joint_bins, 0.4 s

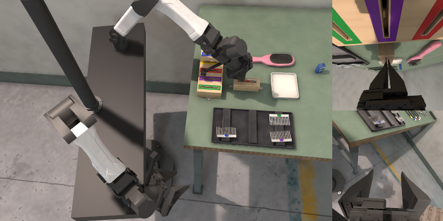R joints -48 -24 174 -1 45 100, 290 -333 60, 77 20 -61, 51 -76 40, 75. L joints 29 37 87 13 105 16, 555 61 53, 70 -9 -71, 12 99 0, 2. Camera 319 -657 1085, -6 50 -86, 100 -3 -9

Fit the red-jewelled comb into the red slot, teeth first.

128 128 128 128 128 128 255 128 128 125 133 128 128 0
